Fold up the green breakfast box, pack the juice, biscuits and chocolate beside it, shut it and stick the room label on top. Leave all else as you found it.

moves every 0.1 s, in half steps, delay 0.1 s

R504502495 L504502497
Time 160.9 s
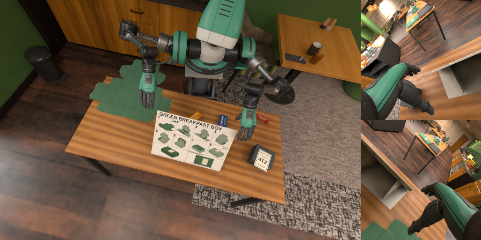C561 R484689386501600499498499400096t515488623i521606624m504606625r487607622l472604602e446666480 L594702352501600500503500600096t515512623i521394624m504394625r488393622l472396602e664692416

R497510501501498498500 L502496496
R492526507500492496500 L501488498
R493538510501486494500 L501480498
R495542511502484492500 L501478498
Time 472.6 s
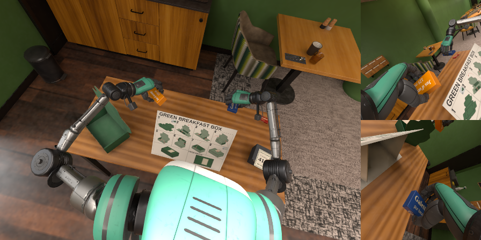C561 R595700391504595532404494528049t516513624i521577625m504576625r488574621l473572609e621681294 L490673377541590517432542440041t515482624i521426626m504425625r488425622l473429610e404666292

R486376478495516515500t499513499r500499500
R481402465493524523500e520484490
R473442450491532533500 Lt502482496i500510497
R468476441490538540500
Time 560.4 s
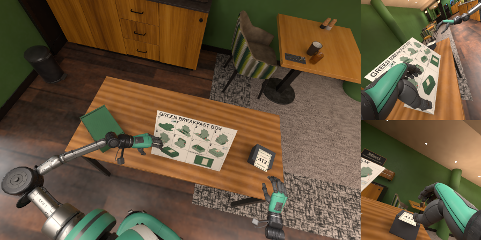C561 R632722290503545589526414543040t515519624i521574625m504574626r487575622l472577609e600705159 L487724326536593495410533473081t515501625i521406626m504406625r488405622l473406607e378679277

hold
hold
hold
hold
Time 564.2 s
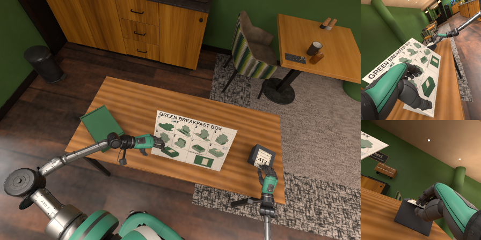C561 R639743313501545589524413543008t515534625i521555626m504560625r487561622l472561610e599718189 L489724326536593496410534473081t515501625i521406626m504406625r488405622l473406607e380679277

Rt500505500i500500499l501494500
Rt499505500
Rt500504499i499495499m500499500
Rt501514494i499488496m500496498r500498499
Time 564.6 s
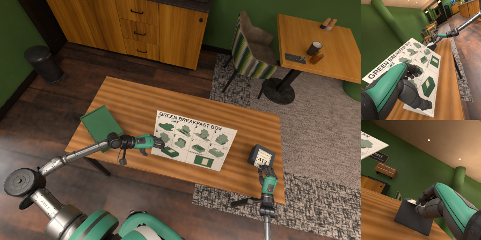C561 R639743313501545589525413543003t516539625i521555626m504560625r487561621l473554610e599718189 L489724325536593496410534473081t515501625i521406626m504406625r488405622l473406607e380679277

Rt503523489i499483493m500493497r501497499
Rt503526487i499482492m500492497r501496499
Rt503523488
Rm500493497
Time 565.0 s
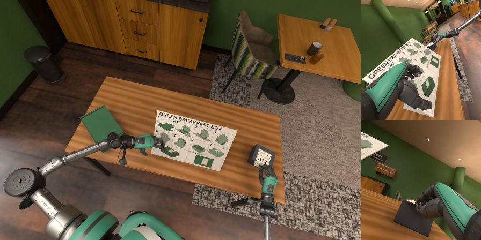C561 R639743313501545589525413543000t515543623i523553626m504559625r488560621l473553610e599718189 L489724326536593496410534473081t515501625i521406626m504406625r488405622l473406607e380679277

Rt503523489
Ri491484493
hold
Rt504523489i492483492
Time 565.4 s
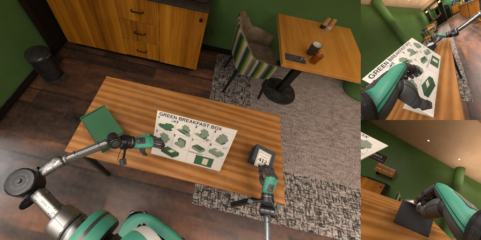C561 R639743313501544590525413543000t515543623i526552626m504558625r488559621l473553610e599718189 L489724325536593496410534473081t515501625i521406626m504406625r488405622l473406607e380679277

hold
R502504501
R504494502t506523489
R505482504
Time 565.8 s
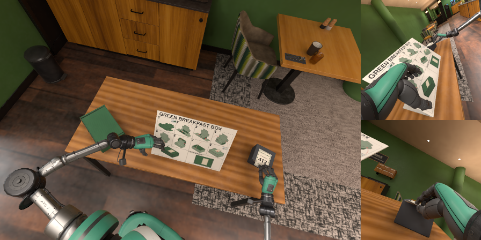C561 R639742313501544590525413543000t514543623i524552626m504558624r488559621l473553610e599718189 L489724325536593496410534473081t515501625i521406626m504406625r488405622l473406607e380679277

R506472507498500499500
R507466508
R506464507t507523489i496481491m500499500
R506464507
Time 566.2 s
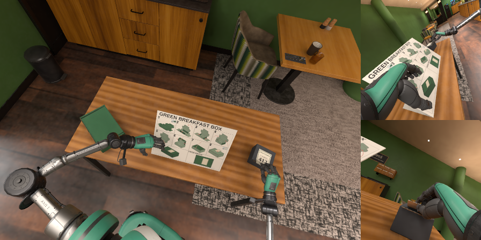C561 R639737315501545589525413544000t515543623i524553626m504555623r488557620l473553610e601716189 L489724326536593496410534473081t515501625i521406626m504406625r488405622l473406607e380679277

R506460510
R506458510t508514494i500487494
R506452510t508513495m501496498
R504450506
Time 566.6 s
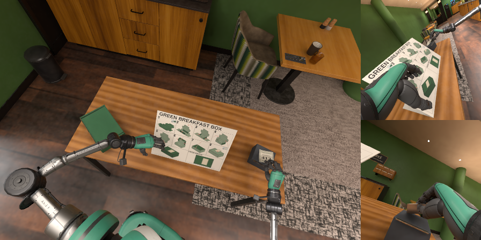C561 R641728317501545589524413544000t514544623i521552626m504558625r488557620l473553610e602712189 L489724326536593496410534473081t515501625i521406626m504406625r488405622l473406607e380679277

R497446496t507513495i497486494
R488448483501502498500
R473460463503502499500
R460478445505504498500i500487494e498518426
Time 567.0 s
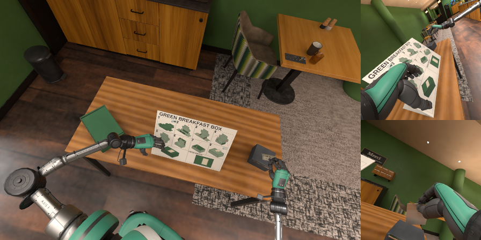C561 R639717315502545589524413543000t514544623i519552626m505557624r488557620l473553610e604709186 L489724326536593496410534473081t515501625i521406626m504406625r488405622l473406607e380679277

R451486435505504498500t508515493e488530419
R448492433505502498500t508518492i501485494m500496498
R446492432505502498500t508520491i501484493m500495498
R446494432505504498500t508521490i501482492m500495497r500499500
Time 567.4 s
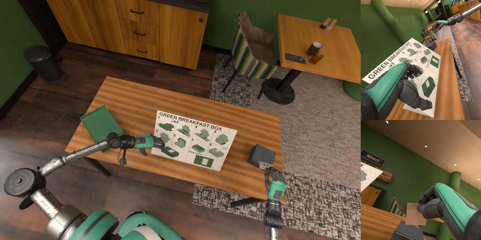C561 R631714302505542591524412540000t514544623i519553626m505557624r488557620l473553610e601714169 L489723326536593496410534473081t515501625i521406626m504406625r488405622l473406607e380679277

R449492431506504496500m500494497l500499500
R449494431506504496500
R449494431505504498500
R453494436505504498500
